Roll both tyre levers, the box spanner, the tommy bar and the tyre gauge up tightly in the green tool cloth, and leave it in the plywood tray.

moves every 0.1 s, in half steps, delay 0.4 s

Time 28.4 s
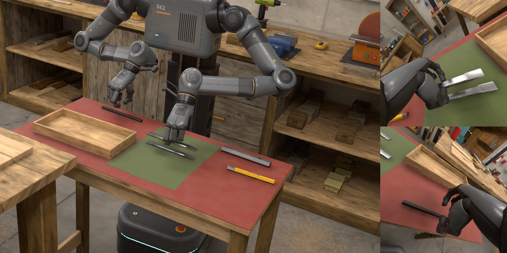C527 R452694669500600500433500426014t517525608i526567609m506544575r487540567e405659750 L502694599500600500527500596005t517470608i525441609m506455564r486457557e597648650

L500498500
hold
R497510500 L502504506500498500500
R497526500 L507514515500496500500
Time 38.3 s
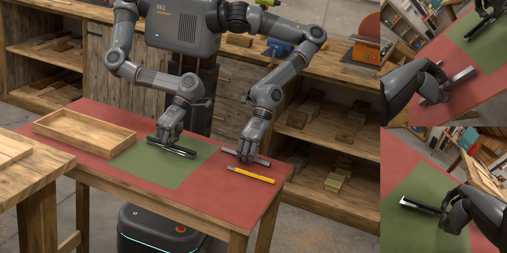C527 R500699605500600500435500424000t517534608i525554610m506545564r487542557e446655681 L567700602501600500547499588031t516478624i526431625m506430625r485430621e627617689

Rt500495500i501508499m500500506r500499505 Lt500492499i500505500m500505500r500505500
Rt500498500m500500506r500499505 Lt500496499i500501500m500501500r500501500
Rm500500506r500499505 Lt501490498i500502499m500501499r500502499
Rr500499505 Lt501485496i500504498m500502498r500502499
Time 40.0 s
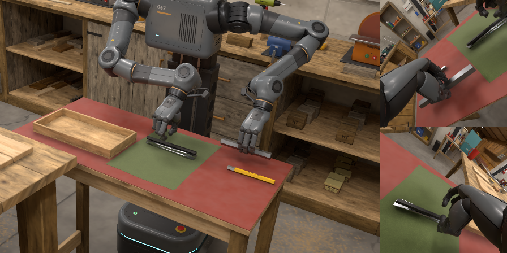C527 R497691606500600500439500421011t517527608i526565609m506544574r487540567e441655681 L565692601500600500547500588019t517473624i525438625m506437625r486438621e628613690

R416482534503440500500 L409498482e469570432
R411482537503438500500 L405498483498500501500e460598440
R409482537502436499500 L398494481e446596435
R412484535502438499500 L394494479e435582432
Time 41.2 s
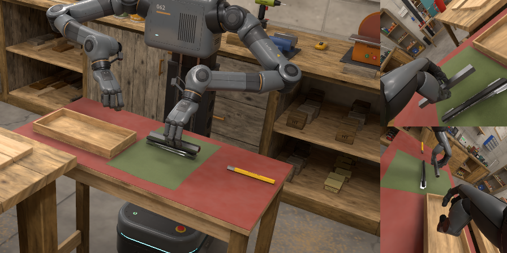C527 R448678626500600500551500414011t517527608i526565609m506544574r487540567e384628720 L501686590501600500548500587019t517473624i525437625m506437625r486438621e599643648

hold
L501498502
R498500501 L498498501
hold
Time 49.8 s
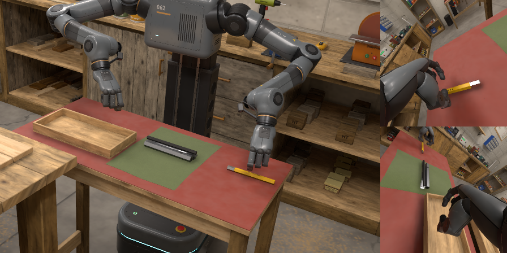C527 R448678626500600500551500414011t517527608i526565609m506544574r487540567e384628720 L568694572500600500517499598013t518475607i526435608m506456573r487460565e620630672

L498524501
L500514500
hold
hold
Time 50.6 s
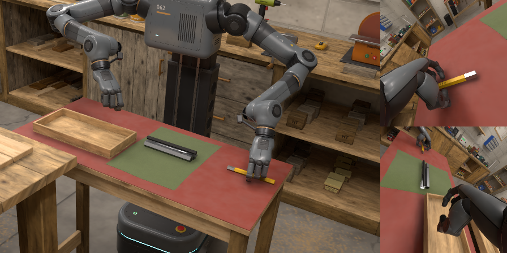C527 R448678626500600500551500414011t517527608i526565609m506544574r487540567e384628720 L569705573500600500518500598015t517475607i526432609m506457575r487460567e618637673

Li500505500
Li500505500
Lt500499500i500505500
Lt500498500i500505500
Lt500501500i500501500
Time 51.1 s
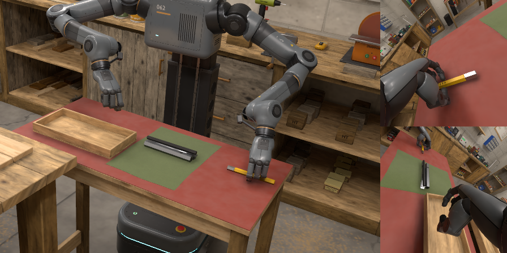C527 R448678626500600500551500414011t517527608i526565609m506544574r487540567e384628720 L569705573500600500518500598008t518471607i525437609m506457575r487460567e618637673

Lt500498499i500502498m500500499r500500499
Lt501495498i500504497m500500497r500500497
Lt501493498i500506497
Lm500500497r500500497
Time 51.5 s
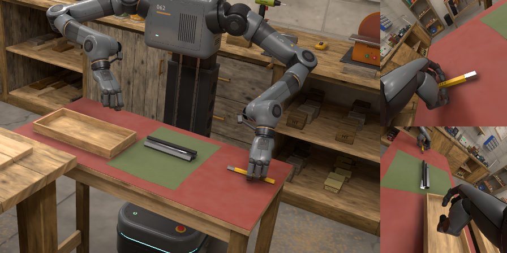C527 R448678626500600500551500414011t517527608i526565609m506544574r487540567e384628720 L569705573500600500518500598004t518470607i525442609m506457575r487460567e618637673

Lt501493498i500507497m500500497r500500497
Lm500500497r500500497
Lt501493498m500500497r500500497
Lm500500497r500500497
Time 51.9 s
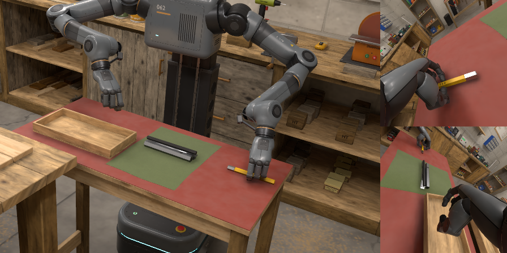C527 R448678626500600500551500414011t517527608i526565609m506544574r487540567e384628720 L569705573500600500518500598003t518469607i525443608m506456572r487460564e618637673

hold
L497490500m500500497r500499497
L497470500
L491442502t501492497m500500497
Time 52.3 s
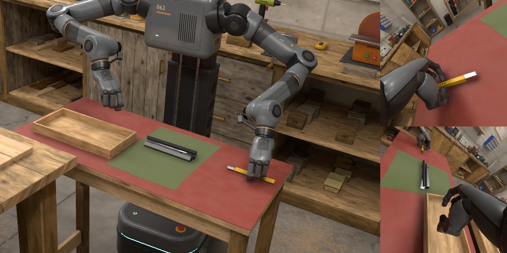C527 R448678626500600500551500414011t517527608i526565609m506544574r487540567e384628720 L569705573500600500517500598003t517469607i525443608m506456569r487460560e618637673

L485418507m500499498r500499499
L463420512e511462491
L433448522e499486483
L412474526
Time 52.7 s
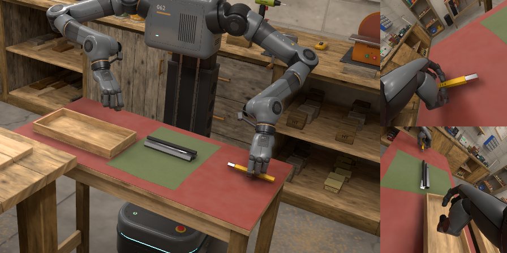C527 R448678626500600500551500414011t517527608i526565609m506544574r487540567e384628720 L569701573500600500517500598002t517469607i525444608m506456565r487459557e619635673

L404490528500502500500
L399498529
L401500531501502502500
L401498531
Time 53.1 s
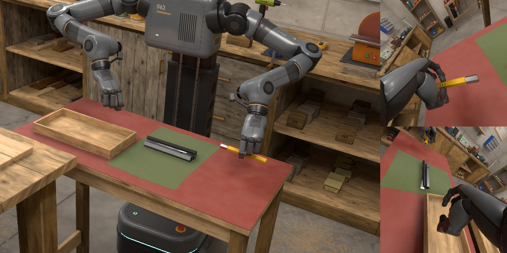C527 R448678626500600500551500414011t517527608i526565609m506544574r487540567e384627720 L561687576500600500517501598002t516468607i525444608m506455564r487458557e621629671

L401498531500502500500
L401500531500502500500
L401500531
L402506529501502502500
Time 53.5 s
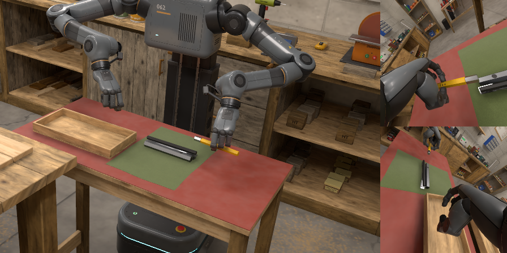C527 R448678626500600500551500414011t517527608i526565609m506544574r487540567e384628720 L536686583500600500519500598002t516468607i525444608m506455564r487458557e614637665

L407516528
L421524524t503492496i499506498r500499500e443530475
L446526516
L471522509
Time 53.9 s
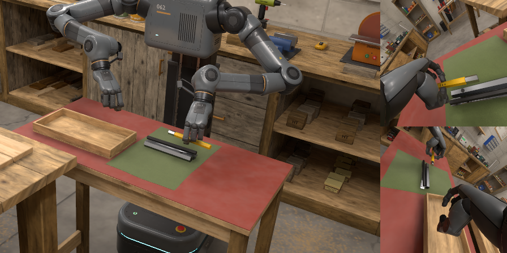C527 R448678626500600500551500414011t517527608i526565609m506544574r487540567e384628720 L514686590500600500520500598002t516468607i525444608m506455564r487458557e602647656

L491510505
hold
hold
L500500500
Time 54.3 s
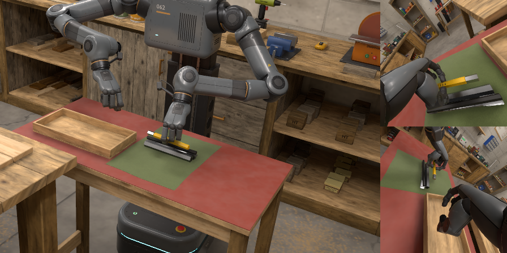C527 R448678626500600500551500414011t517527608i526565609m506544574r487540567e384627720 L499691595500600500520500598002t517468607i525443609m506455564r486457557e590654651

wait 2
L502506509509494492500
L506512516520488486500
L505516519524488485500
L507520518523490486500
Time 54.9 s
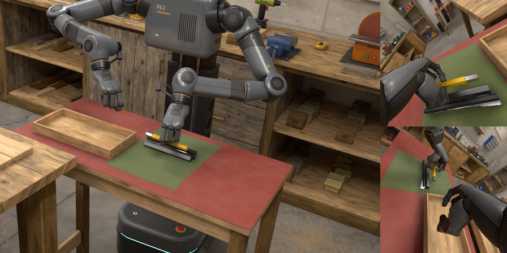C527 R448678626500600500551500414011t517527608i526565609m506544574r487540567e384628720 L499692595500600500520500598002t517468607i525443609m506455564r486457557e589655651

L505522512514494491500
L503518503
L500510500
L500504500
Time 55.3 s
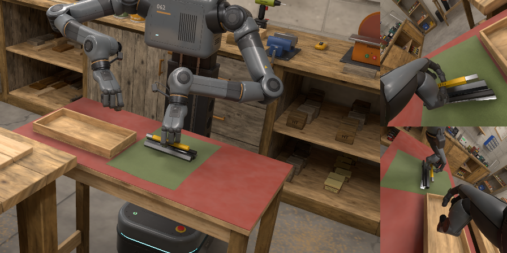C527 R448678626500600500551500414011t517527608i526565609m506544574r487540567e384628720 L500694598507599512513487598002t517468607i525443609m506455564r486457557e585657649

L500500500
hold
Lt502495498i500505497
Lt501498499i500502499
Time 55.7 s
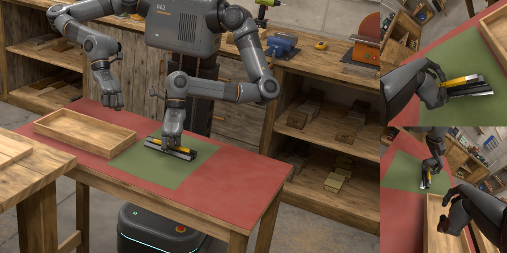C527 R448678626500600500551500414011t517527608i526565609m506544574r487540567e384628720 L501698600510598518510481598002t517468607i525443609m506455564r486457557e583658649

Lt500501500i500499500
Lt500501500i500499500
Lt500502500i500498500
Lt500503500i500498500
Lt500505500i501493500m500500502r500501502
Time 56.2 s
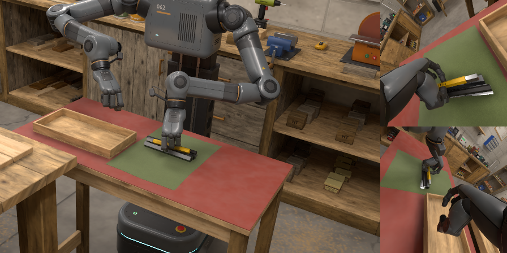C527 R448678626500600500551500414011t517527608i526565609m506544574r487540567e384628720 L501698600510598518510481598002t517468607i525443609m506455564r486457557e583658649

Lt500502500m500501506r500501505
Lm500500506r500503507
Lt500499501m500500506r500502507
Lm500500506
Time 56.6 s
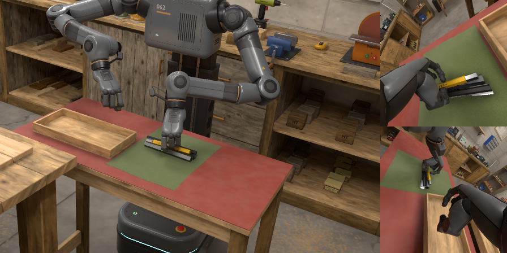C527 R448678626500600500551500414011t517527608i526565609m506544574r487540567e384628720 L501698600510598518510481598005t517470607i525441609m506455564r486457557e583658649

Lr500500503
hold
hold
L500478500
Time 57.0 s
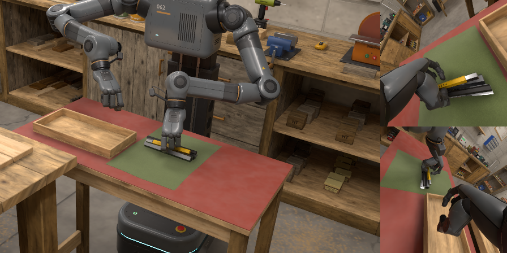C527 R448678626500600500551500414011t517527608i526565609m506544574r487540567e384628720 L501698600510598518510481598011t517473607i526435609m506456569r487459562e583658649

L503454500500502500500
L515438506497516503500
L529436513495532507500e559468505
L543454517492546509500
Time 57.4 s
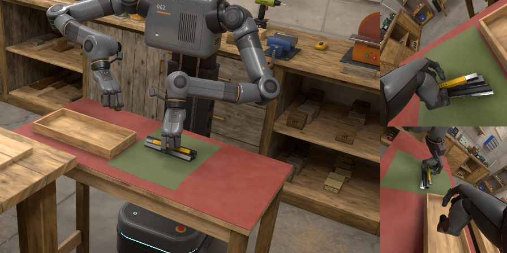C527 R448678626500600500551500414011t517527608i526565609m506544574r487540567e384628720 L501698600510598518510481598010t517473608i526435609m506456574r487460566e583658649

R503498500 L554474518491556511500
L557486518490560513500
L552490519490558513500
L543492517491552511500
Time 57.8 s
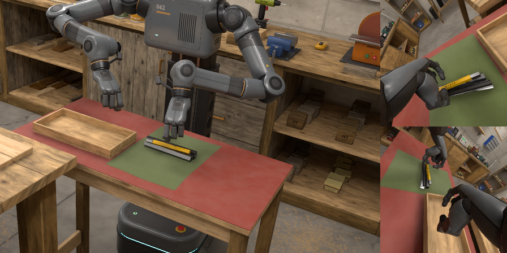C527 R447679626500600500551500414011t517527608i526565609m506544574r487540567e384628720 L504686601510598515522484596010t517472608i526435609m506456574r487460566e589653648

L534494513492542509500
L521496506497524505500
hold
hold
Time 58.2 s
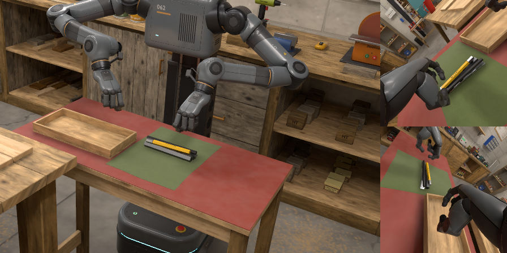C527 R448678626500600500551500414011t517527608i526565609m506544574r487540567e384628720 L516682604504600504562494578010t517472608i526435609m506456574r487460566e610641660

L499500498500500500500
L500500500
hold
hold
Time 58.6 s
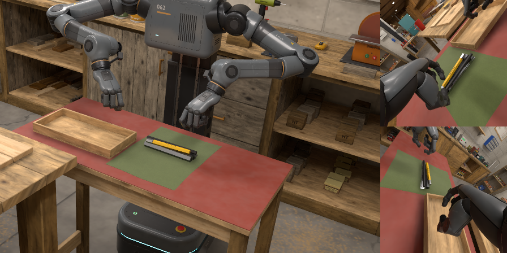C527 R448678626500600500551500414011t517527608i526565609m506544574r487540567e384628720 L520681606500600500576500564010t517472608i526435609m506456574r487460566e617633666

hold
Lt500501501i500499502m500500501
Lt500507508i501490510m500499512r500501505
Lt500519515i502475516m500489532r500498526
Lt500531514i503467512m500460546r498471550
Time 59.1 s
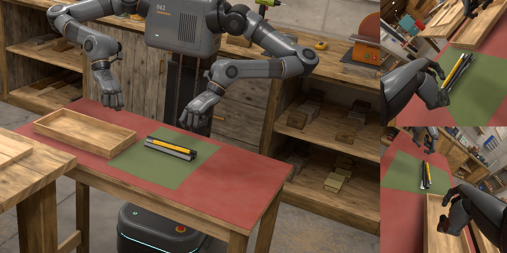C527 R448678626500600500551500414011t517527608i526565609m506544574r487540567e384628720 L520681605500600500577500564010t517472608i526435609m506456574r487460566e617633666

Lt501530507i502473504m500440536r496444549
Lt501521500m500448517r495443528
Li501494499r497463506
Lt500505498i500496499m500490499r498483498
Lt500503499m500497500r499489498
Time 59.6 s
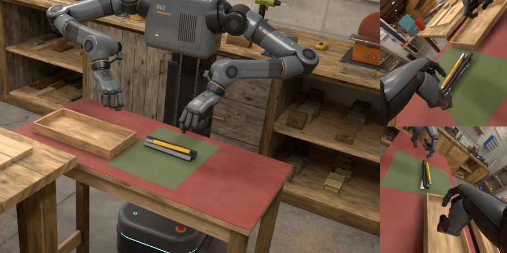C527 R448678626500600500551500414011t517527608i526565609m506544574r487540567e384628720 L520681606500600500576500564046t516490622i527410625m506446607r487458594e617633666

hold
Rt500498503i500503505m500500504
Rt500488511i501515513m500501518r500499511 Lr500499500
Rt500477515i502530515m500520539r500508536
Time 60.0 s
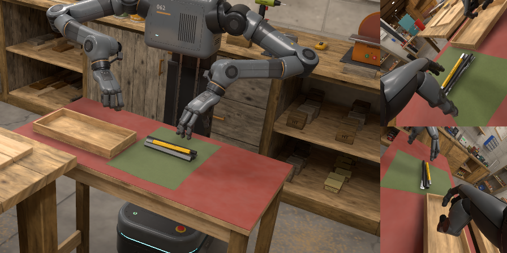C527 R448678626500600500551500414011t517527608i526565609m506544574r487540567e384628720 L520681605500600500576500564096t517511622i529395624m506394624r483400622e617633666

Rt500467511i503535508m500550544r497542553
Rt500472504i502523502m500560531r496559543
Rt500482499m500545511r496554519
Ri500503499r497532501
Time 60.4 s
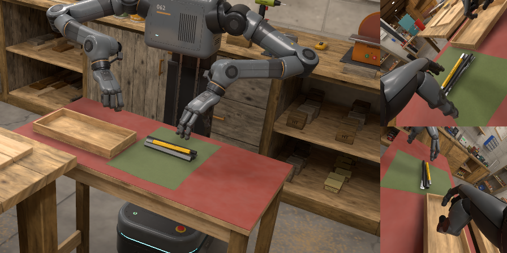C527 R448678626500600500551500414016t517524612i526570615m506543580r487539569e384628720 L520681605500600500576500564096t517513622i529394624m506393625r482393621e617633666

Rm500507499r499515497
hold
hold
R516504507500494500500t500508502i500500499m500498500r500498500 L505504506500516500500t500491502i500502501m500502500r500502500
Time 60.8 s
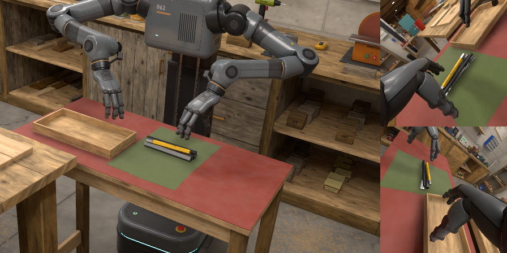C527 R448678626500600500551500414096t516490623i529605624m506600626r483592624e384628720 L520681605500600500576500564096t517513622i529394624m506393625r482393621e617633666

R538508515500486500500t500513502i500495500m500492500r501492500 L510506512500536500500t500485502i499508501m500508500r501508500
R566514523500478500500t500516501i499490500m500488500r501488500 L517510517500548500500t500483501i499512501m500512500r501512500
R587518529500470500500t500512500m500488500r501488500 L521510519500554500500t500487500i499512500m500512500r501512500
R599520532500466500500t500510500m500488500r501488500 L522512520502558499500t500489500i499511500m500512500r501512500
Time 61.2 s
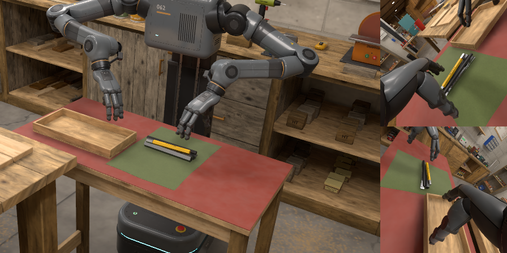C527 R448678626500600500551500414096t516488622i529602625m506607625r482607621e384628720 L520681605500600500576500564096t517513622i529394624m506393625r482393621e617633666

R601522533500466500500t500511500i500496499m500488500r501488500 L521510519502560499500t500492500i499511500m500512500r501512500
R599522535500466500500t500508500i499491499m500488500r501488500 L518510519500560500500t500491500i499512500m500512500r501512500
R598522536500466500500t500505500i499490500m500489500r500495500 L519512520501560502500t500497500i500500499m500503500r500505500
R595526533500470500500t500503500i499491500m500495500r500495500e537526454 L522512520503560500500t500493500i500499500r500503500
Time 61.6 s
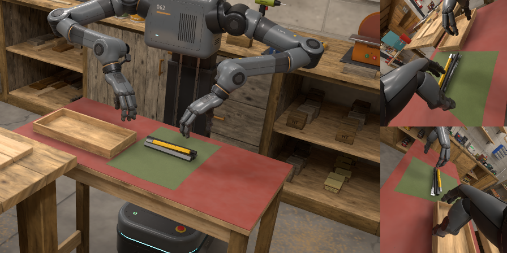C527 R461681630500600500564500423073t517504624i528591626m506596625r483595621e386632716 L524683609500600500593500536074t517496623i528407625m506404625r483404621e620622665

R587530529500478500500m500497500r500496500e539528460 L522512520502560499500t499500500i500502500m500502500r500502500
R563530523502488499500t500502500i500499500 L525518524500554500500t499499500i499505500m500505500r500504500
R541524515t500500499i500499500 L529526528500546500500i500505500
R519514507t500502500i500498500m500499500 L527528529502528499500i500501500m500500499
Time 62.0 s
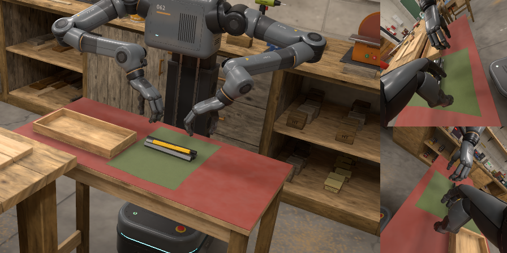C527 R483686638500600500582500442052t517513624i527583625m506581625r484582621e393638706 L528686613500600500600500492052t517486624i527419625m506417625r484418621e620618662

R505504503t500501500i500499500 L521524522t501494500i500503500m500501500
Rt500500501 L512514511t501500500i500501500m500502500
Rt500499500 Lt500498500i500502500m500502500
L500500500t500503500i500499500m500502500
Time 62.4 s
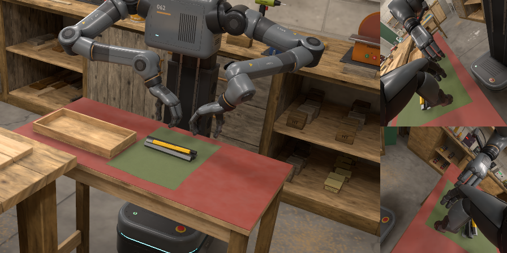C527 R498692642500600501587501452047t517515624i526579625m506579625r485578621e400644700 L534690618499600500589501453048t517485624i527420625m506420625r485421621e618621660

Li500499500
Li500499500
hold
L500502500i500501500
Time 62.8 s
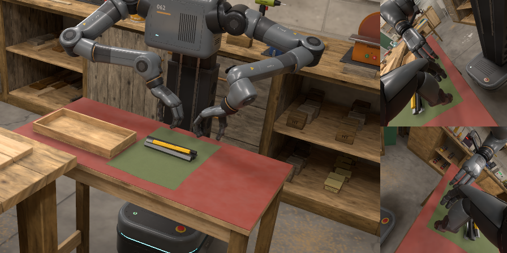C527 R499693643500600500587500451046t517516624i526577625m506578625r485578621e401645700 L537693621500600501586501450045t517483624i526422625m506421624r485421621e619621662

R502506499 L500508500
R503514497 L498514501
R506520498499500498500 L498518501
R505522496 L498520501498498501500
R505518496 L498518501
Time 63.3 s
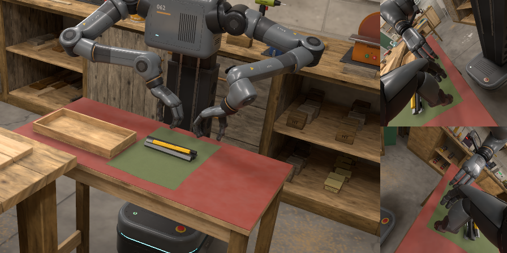C527 R498693642500600500587500451046t517515624i526578625m506578625r485578621e401645700 L536693621500600501587500450046t517485624i526422625m506422624r485421621e619621662

R504514499 L498516501
R503512500 L498512501
R500508500
R500506500 L500502500
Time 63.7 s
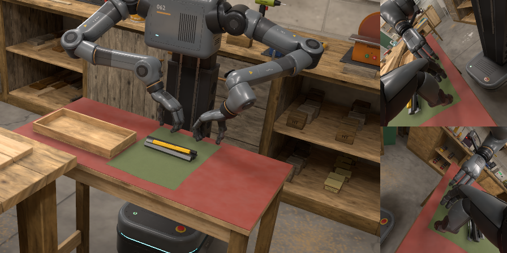C527 R499697642501600500587500451046t517515624i526578625m506578625r485578621e402647700 L536697621500600500587500451046t517485624i526422625m506422624r485421621e619623662

R500506500 L500504500
R500506500 L500504500
Rt500501500 L500504500
L500504500
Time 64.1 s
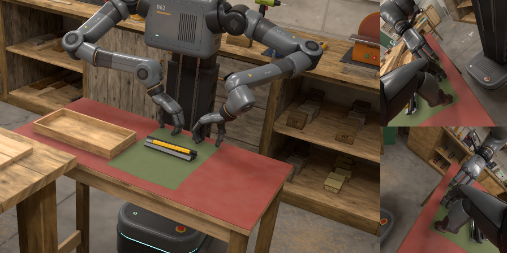C527 R500699642501600500587499451046t517515624i526578625m506578625r485578621e403648700 L536700622499600500587500451046t517485624i526422625m506422624r485421621e618625662

Ri500501500 L500506500
Ri500501499
Lt500499500i500499500
Ri500501500 L502506499
hold
Rt501504500i500498500m500497500r500497500 Lt500497500i500502500m500502500r500503500
